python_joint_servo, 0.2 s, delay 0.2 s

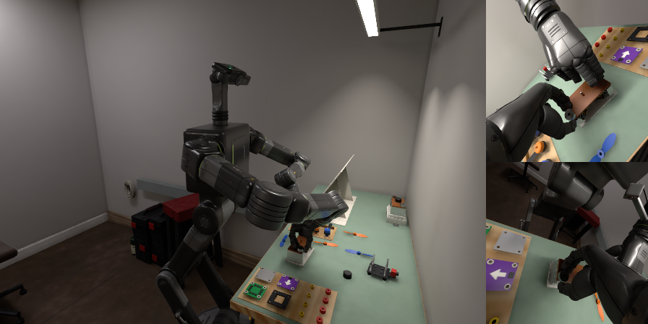R joints 80 32 -100 94 118 -75 -96, 344 -89 928, 0 0 -100, -86 51 0, 26, tips 15 26 125, 24 67 125, 7 67 125, -10 40 66, -21 39 59. L joints 59 33 -89 130 25 -81 72, 331 22 928, -1 -1 -100, -90 43 1, 26, tips 16 -26 124, 24 -67 126, 6 -67 125, -10 -40 66, -21 -39 60. Torso joints 380. Base. Camera 437 -945 1463, -34 91 -25, 94 35 0
right.servo_j([1.390, 0.566, -1.750, 1.639, 2.059, -1.310, -1.676])
right.gripper.move(0.026)
right.move_thumb(0.015, 0.026, 0.125)
right.move_index(0.024, 0.067, 0.125)
right.move_middle(0.007, 0.067, 0.125)
right.move_ring(-0.010, 0.040, 0.066)
right.move_little(-0.021, 0.039, 0.059)
left.servo_j([1.028, 0.573, -1.560, 2.261, 0.435, -1.412, 1.251])
left.gripper.move(0.026)
left.move_thumb(0.016, -0.026, 0.124)
left.move_index(0.024, -0.067, 0.126)
left.move_middle(0.006, -0.067, 0.125)
left.move_ring(-0.010, -0.040, 0.066)
left.move_little(-0.021, -0.039, 0.060)
torso.move(0.380)
base.move(0.000, 0.000, 0.000)

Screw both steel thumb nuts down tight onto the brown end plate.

right.servo_j([1.398, 0.451, -1.765, 1.557, 2.033, -1.501, -1.926])
right.gripper.move(0.025)
right.move_thumb(0.015, 0.027, 0.125)
right.move_index(0.024, 0.066, 0.125)
left.servo_j([0.950, 0.438, -1.524, 2.233, 0.331, -1.747, 1.535])
left.move_thumb(0.015, -0.026, 0.124)
